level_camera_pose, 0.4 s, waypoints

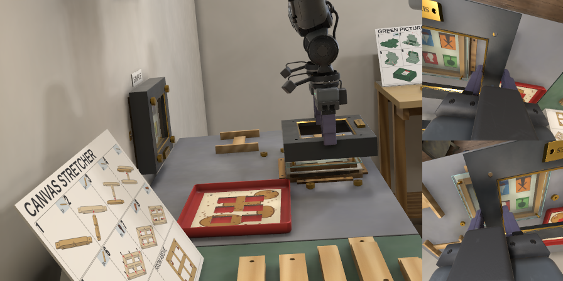R 269 340 1677, -1 100 0, -9 0 -100, 44. L 248 339 1436, 1 100 -1, -9 -1 -100, 44. Base. Camera 1349, -2 22 98, 100 10 0
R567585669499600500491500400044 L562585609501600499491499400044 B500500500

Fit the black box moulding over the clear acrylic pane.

R567588689500600500491500400034 L561588629500600500491500400034
